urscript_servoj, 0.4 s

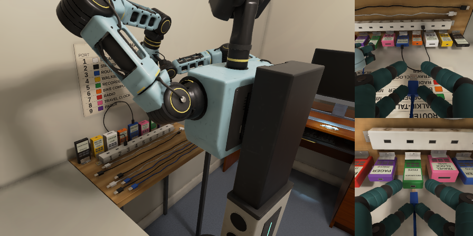R joints 103 26 -109 97 82 -65 -25, 537 -55 150, 34 7 -94, -17 99 1, 27, tips 19 -22 131, 19 22 131, -19 9 131, -19 -8 131. L joints 151 34 -115 119 116 -79 -10, 409 106 359, 38 7 -92, -12 99 3, 17, tips 19 16 131, 19 -17 131, -19 -15 131, -19 12 130. Torso joints 692. Base. Camera -322 557 579, 68 -60 -42, -65 -76 5
servoj([1.7956, 0.4591, -1.9021, 1.7013, 1.4231, -1.1424, -0.4401]) # right
rq_move(192) # right
set_thumb([0.019, -0.022, 0.131]) # right
set_index([0.019, 0.022, 0.131]) # right
set_middle([-0.019, 0.009, 0.131]) # right
set_ring([-0.019, -0.008, 0.131]) # right
servoj([2.6324, 0.5927, -2.0058, 2.0765, 2.0209, -1.3730, -0.1665]) # left
rq_move(217) # left
set_thumb([0.019, 0.016, 0.131]) # left
set_index([0.019, -0.017, 0.131]) # left
set_middle([-0.019, -0.015, 0.131]) # left
set_ring([-0.019, 0.012, 0.130]) # left
set_torso([0.692])
set_base([0.000, 0.000, 0.0000])

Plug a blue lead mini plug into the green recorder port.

servoj([1.7892, 0.4567, -1.9047, 1.6950, 1.4144, -1.1342, -0.4410]) # right
set_middle([-0.019, -0.007, 0.123]) # right
set_ring([-0.019, 0.008, 0.123]) # right
servoj([2.6354, 0.6051, -2.0097, 2.0952, 2.0099, -1.3526, -0.1298]) # left
set_middle([-0.020, -0.003, 0.126]) # left
set_ring([-0.019, -0.001, 0.124]) # left
set_base([0.000, 0.000, -0.0001])
